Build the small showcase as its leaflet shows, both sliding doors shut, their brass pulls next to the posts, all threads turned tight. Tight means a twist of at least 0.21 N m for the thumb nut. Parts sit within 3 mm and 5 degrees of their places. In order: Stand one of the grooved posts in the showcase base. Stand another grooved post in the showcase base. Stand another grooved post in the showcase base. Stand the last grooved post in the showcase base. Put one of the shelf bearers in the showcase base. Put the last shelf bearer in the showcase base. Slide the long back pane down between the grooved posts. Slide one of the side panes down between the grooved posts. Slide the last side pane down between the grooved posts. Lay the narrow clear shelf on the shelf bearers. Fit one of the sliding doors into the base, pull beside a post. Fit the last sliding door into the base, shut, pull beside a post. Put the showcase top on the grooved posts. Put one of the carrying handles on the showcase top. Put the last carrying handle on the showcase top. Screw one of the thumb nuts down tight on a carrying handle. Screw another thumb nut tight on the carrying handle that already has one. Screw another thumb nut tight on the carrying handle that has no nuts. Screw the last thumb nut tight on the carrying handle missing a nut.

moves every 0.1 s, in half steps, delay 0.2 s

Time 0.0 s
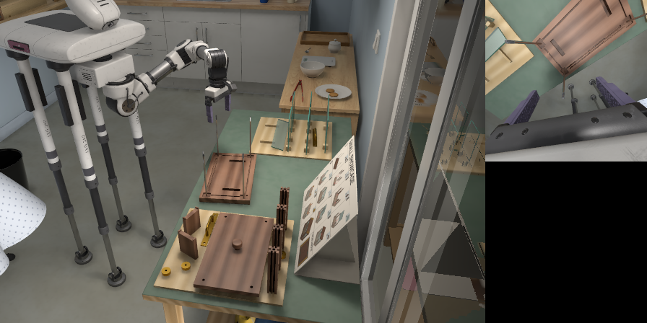C533 R476686616500600499447499415110e438646696

hold
R500496500
R500484500e500484500
R500468500e500468500
R500456500e500458500
R500448500e499454498
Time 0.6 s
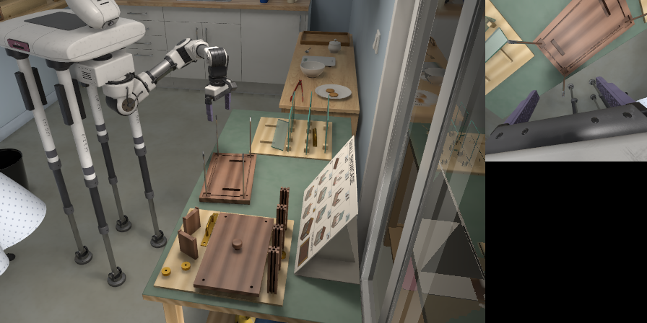C533 R476685616500600499447499415110e438645696

R500450500e499454498
R500458500e500458500
R500460500e500460500
R500462500e500462500
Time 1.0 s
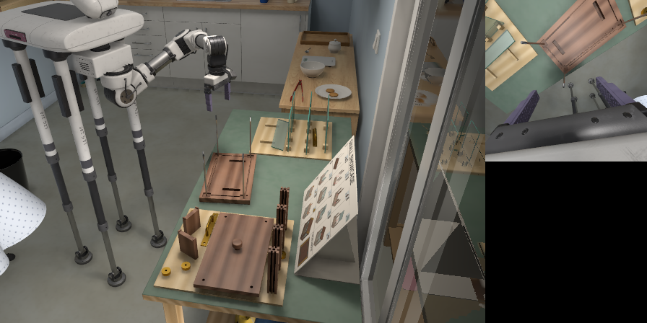C533 R476673615500600499447499415110e438635696

R500464500e500462500
R500464500e500462500
R500464500e500462500
R500468500e501464502
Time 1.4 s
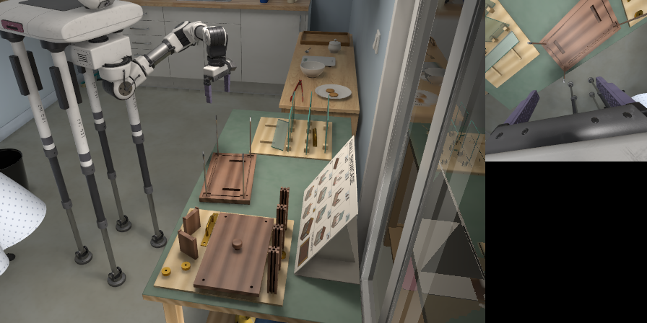C533 R476665615500600499447499415110e438626696

R500478500e502472504
hold
R500500500
hold
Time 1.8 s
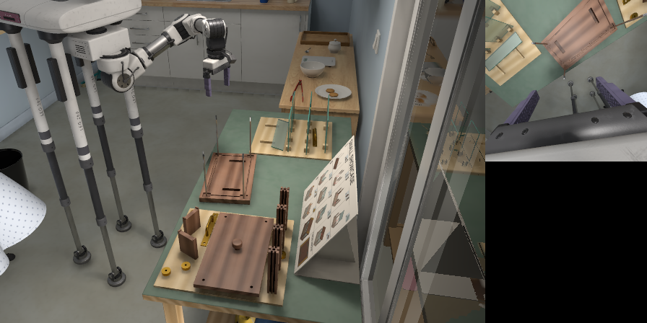C533 R476659615500600499447500415110e438619696

hold
hold
B501498501
B503495503
B506491505
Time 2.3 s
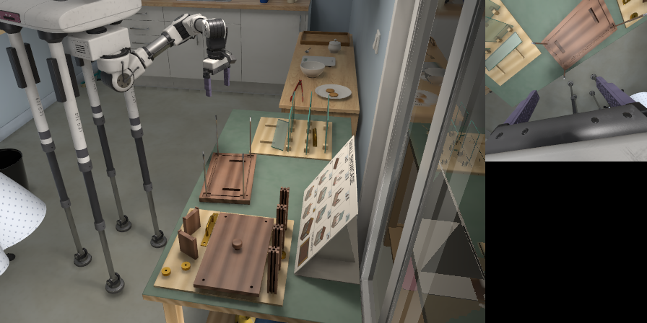C533 R476659615500600499447499415110e438619696

B509486508
B511482511
B513478513
B516474514
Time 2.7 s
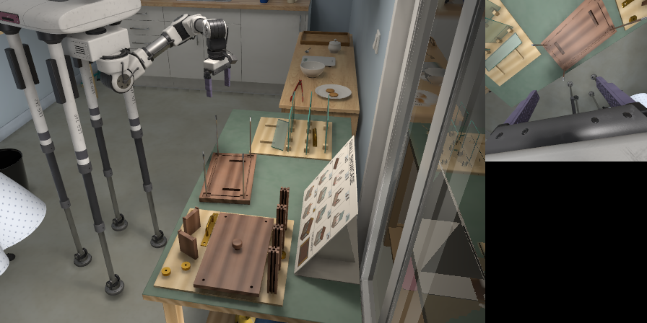C533 R477659614500600499448499415110e438619693

B518471516
B520468518
B522466520
B524464522
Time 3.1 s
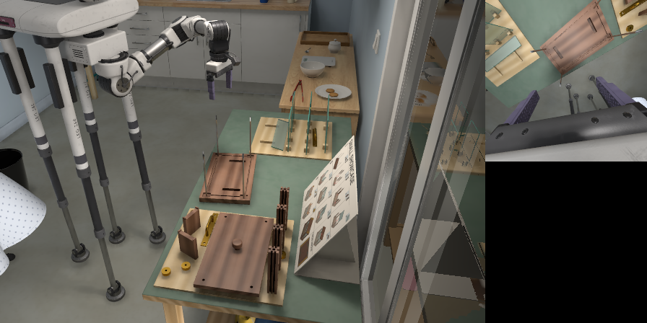C533 R479659607500600499452499412110e437619686

B525461523
B526459523
B526458524
B527458525
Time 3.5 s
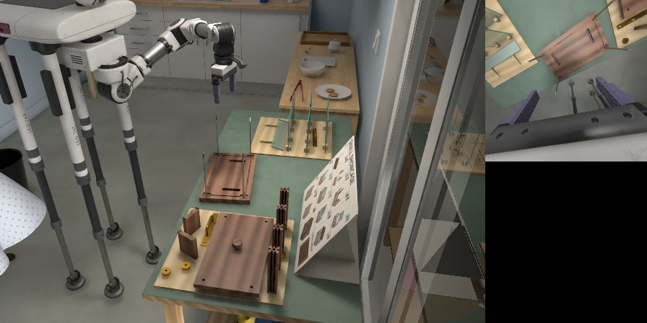C533 R484659599500600499458499409110e436619674

B528458525
B528457525
B527457525
B526459524
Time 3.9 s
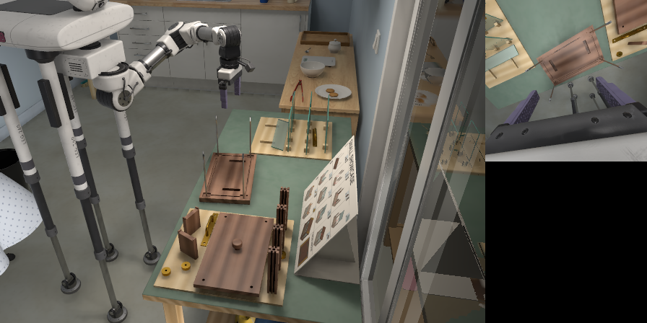C533 R490659589500600499464499407110e437619661

B525460523
B524462522
B523464521
B522466520
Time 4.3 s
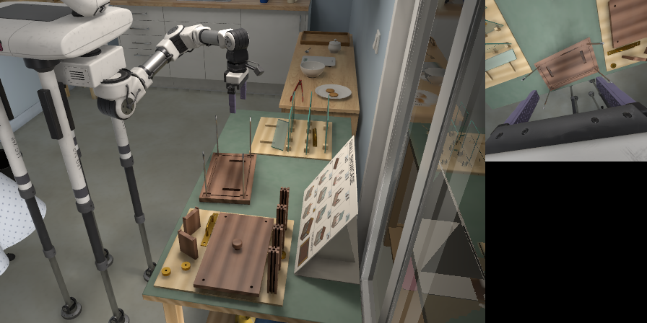C533 R496659580500600499471499404110e438619648

B520469518
B518472516
B515476514
B513479512
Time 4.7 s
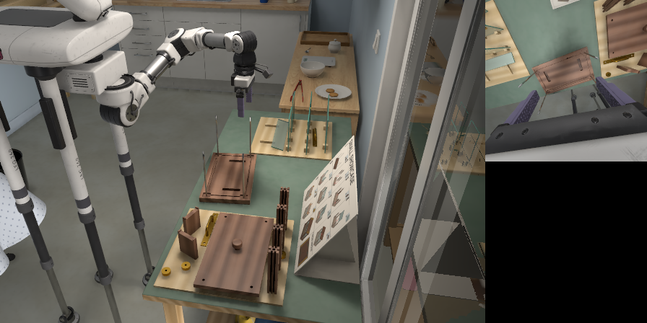C533 R502659574500600499477499403110e440619637

B510483510
B508487508
B505491505
B503496502
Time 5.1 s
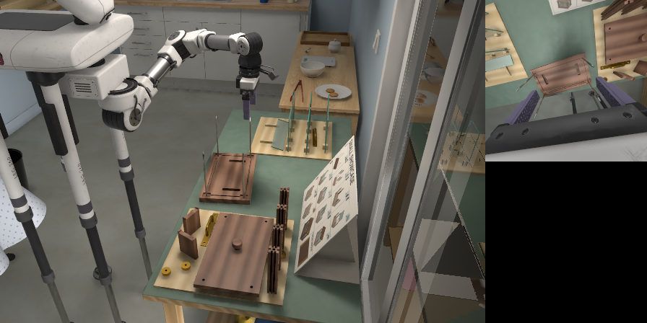C533 R506659569500600499481499402110e441619631

hold
hold
hold
hold
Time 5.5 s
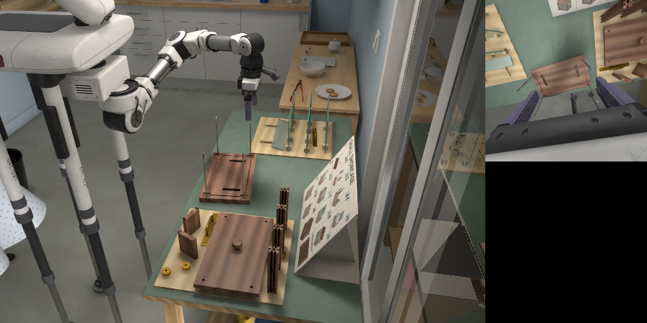C533 R507659568500600499482499402110e442619629

hold
hold
R503504486500494500460
R506510466500484500460
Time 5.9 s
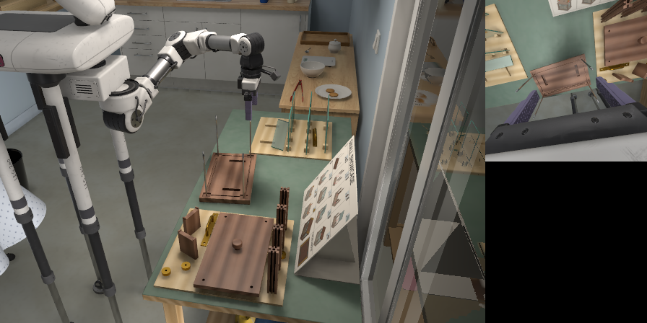C533 R507659568500600499482499402110e442619629

R511518441500474500460
R514524423500466500500e552500463
R517526409500460500500e566514456
R517528403500456500462
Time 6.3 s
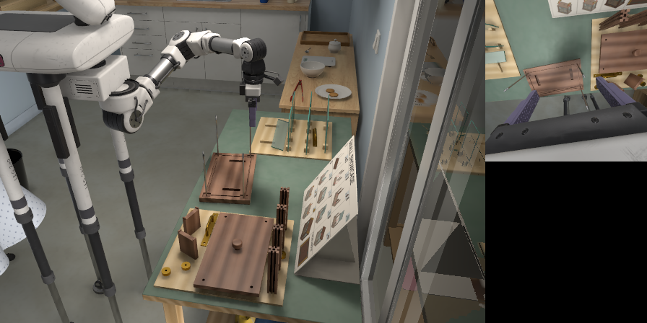C533 R509662559500600500497500400103e446617626

R517528403500456500500e563508442
R519528403500456498500e565520440
R519530403500456498500e560514435
R519530401500456500500e550500429
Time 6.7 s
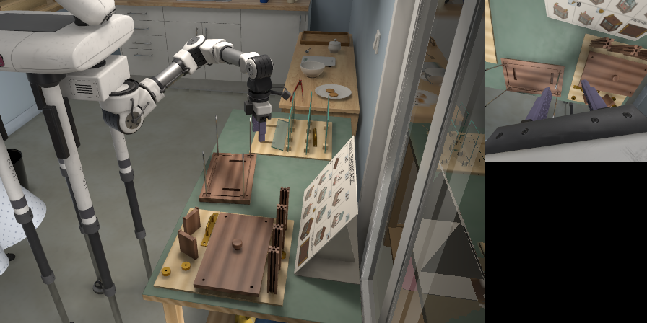C533 R513668538500600500529500404058e460619614

R517528401498456500500e552512425
R517528403498456498500e552528425
R519530403500456498500e546524421
R517528403500456500500
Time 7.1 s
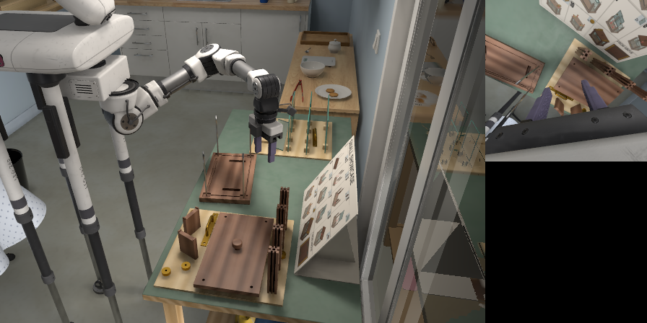C533 R516674516500600500559500419058e473621598

R517528401500456500500
R519528401500456498500
R519528403498456498500
R517528405498458498500
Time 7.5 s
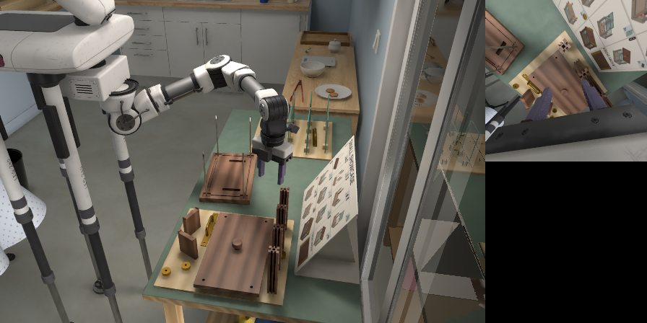C533 R520681494499600501583501444058e482625579

R515524415500462498500
R512520427500468500500
R509514449498476500500
R508508467498486498500
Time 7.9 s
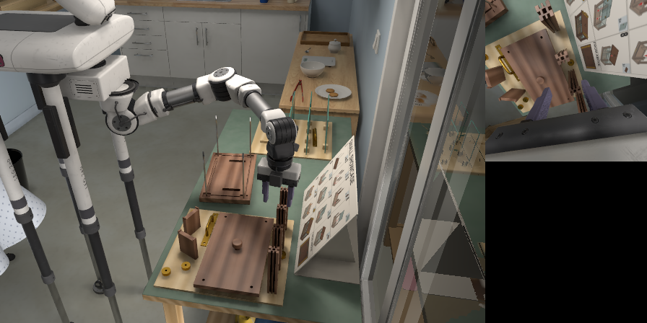C533 R523687475500600501596501471058e485628559

R505504486500494498500
hold
hold
R500500500
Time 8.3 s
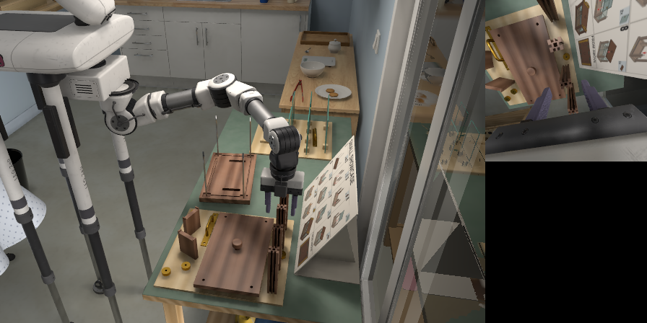C533 R525689469500600501598500480058e486630550

hold
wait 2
R498516496
R495534490
R493548486498498500500
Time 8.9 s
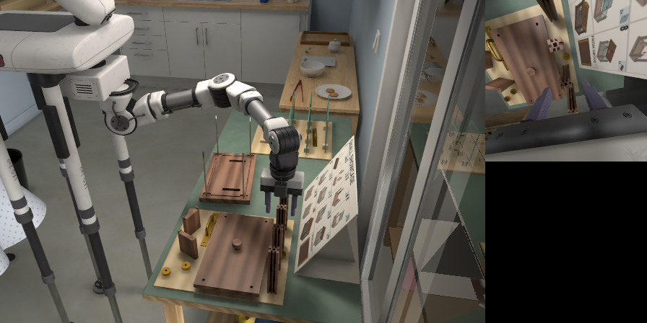C533 R525689469500600500598500480058e486630550

R493556486
R496560492
R500556496
R500544500
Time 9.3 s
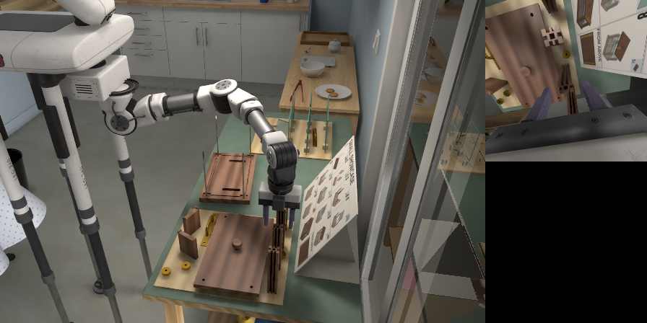C533 R523698466500600500598500481058e487635549

R500532502500500498500
R500516500
hold
R500500500
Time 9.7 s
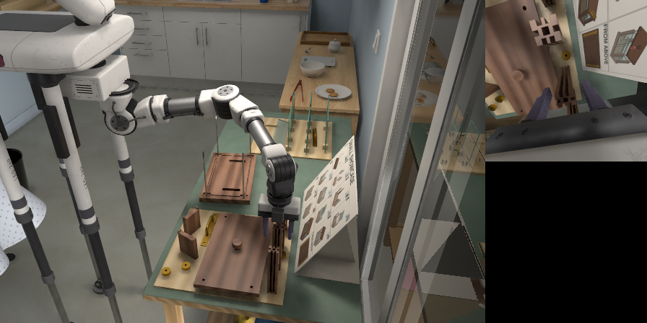C533 R523709466501600500598499481058e488639549

R500500500500500500460
R500500500500500500460
R500500500500500500460
R500500500500500500460
R500500500500500500462
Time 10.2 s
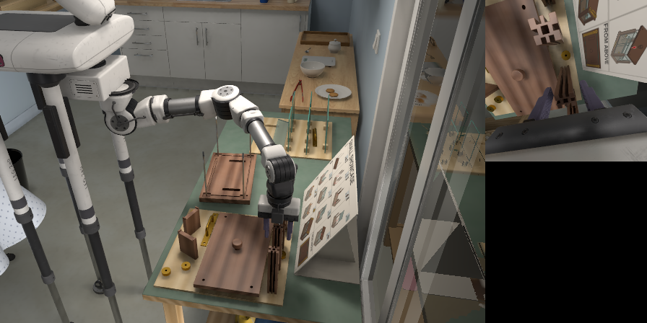C533 R523709466501600499598499481045e488640549

hold
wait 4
R500482500
R500460500
R500434500
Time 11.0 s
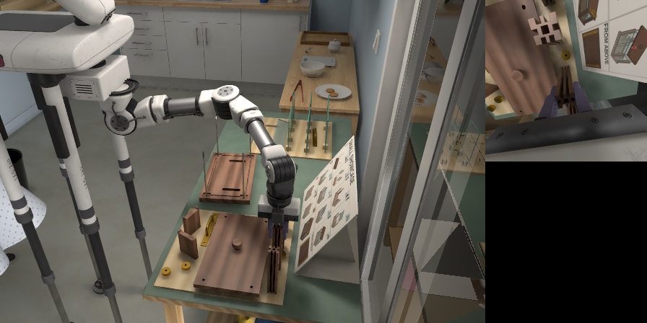C533 R523709466501600499598499481028e488640549

R500414502
R500398502
R498394502
R497394510
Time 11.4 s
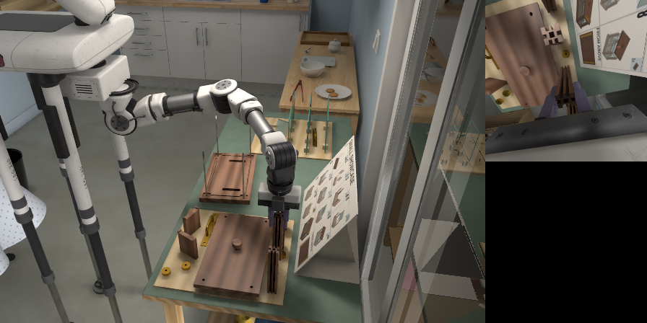C533 R523696466501600499598499481028e486633549

R497400526
R495416552
R492438577
R491462595
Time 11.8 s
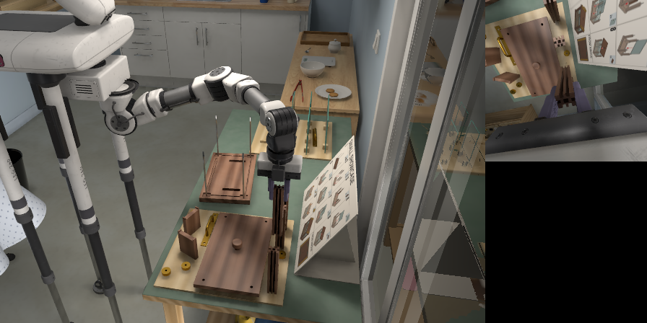C533 R523673469501600499598499481028e483623551

R490480605e489492599
R488490607502498502500e490510601
R490492609
R490492607500498502500
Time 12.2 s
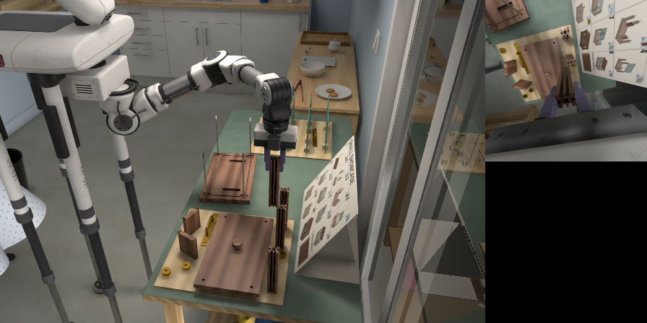C533 R521663485501600499598499481028e481617569

R490492607500498500500
R490492609
R490492607502498500500
R490492607
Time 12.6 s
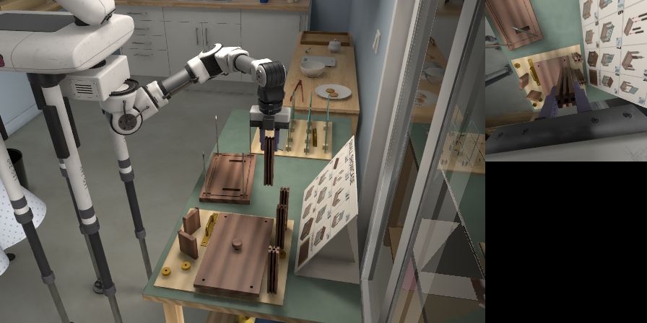C533 R519661511501600499598499483028e475618590

R490492607500498502500
R490492607500498502500
R490492607
R488490607
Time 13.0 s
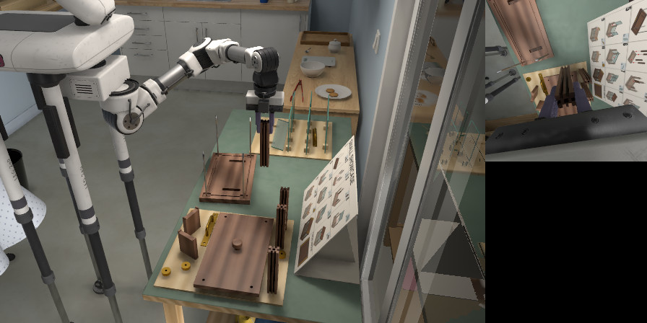C533 R517659535501600499599499484028e465619608

R488490605500498500500e437496556
R490492605e437492548
R490490607502498502500
R490490607
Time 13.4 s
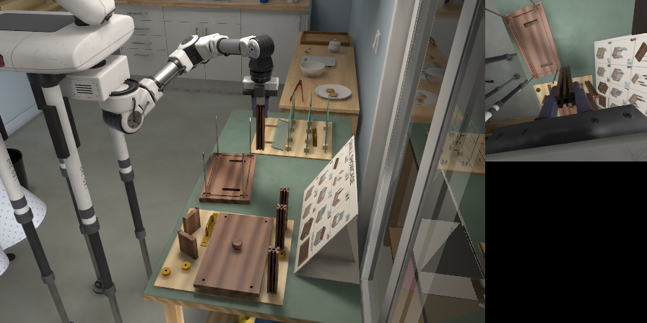C533 R514657559501600499599499485028e452620622

R490490607500498500500
R490490607
R490490607500498500500
R490490605502498500500
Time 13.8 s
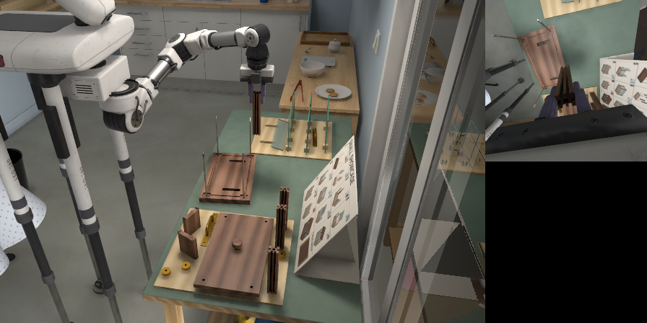C533 R512655582501600500599499486028e440621632

R490492603502498500500
R491492593e463494512
R492496579500498502500e466488508
R495504552
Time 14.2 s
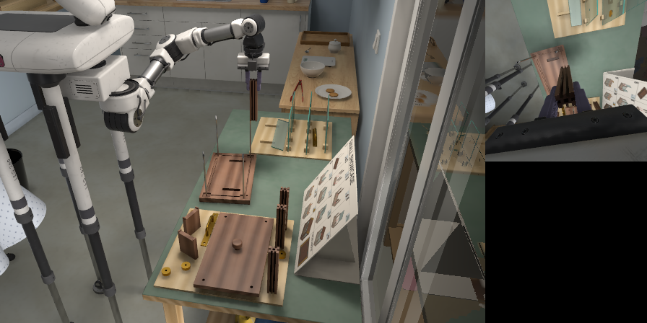C533 R510653606501600500599499487028e430624637

R497514526
R499512510
hold
hold
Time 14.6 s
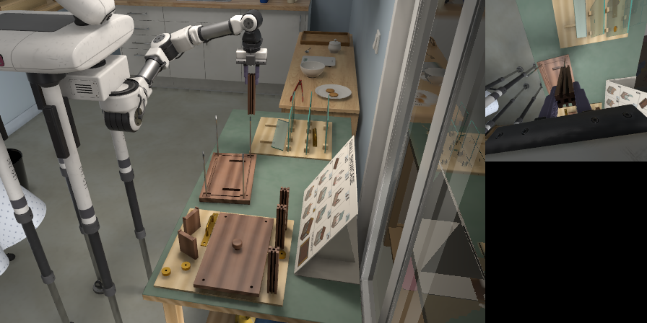C533 R509654618500600500599500488028e425623639

hold
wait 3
R498504500
R496508500500498498500
R494510500
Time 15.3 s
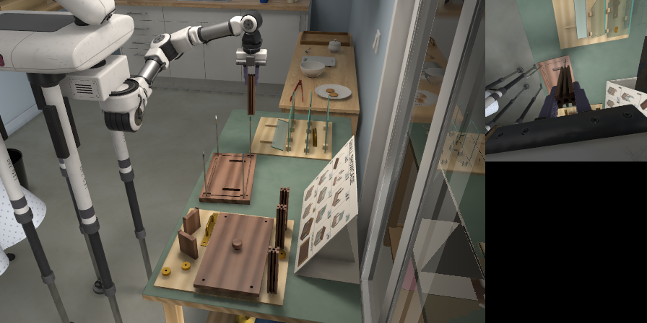C533 R509654618500600500599500488028e425624639

R494508500
hold
hold
hold
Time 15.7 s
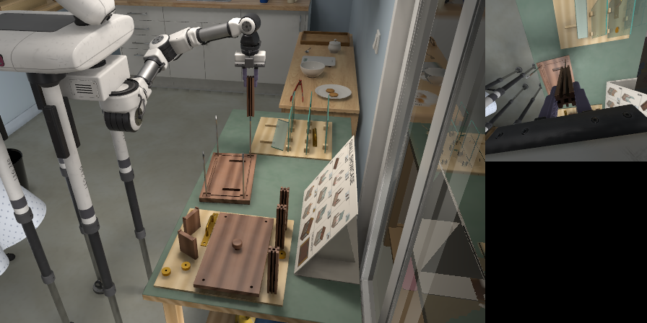C533 R507656618501600500599499489028e423625640

R500500500
hold
R502500500498500502500
hold
R502504502
R500506502
R500508500
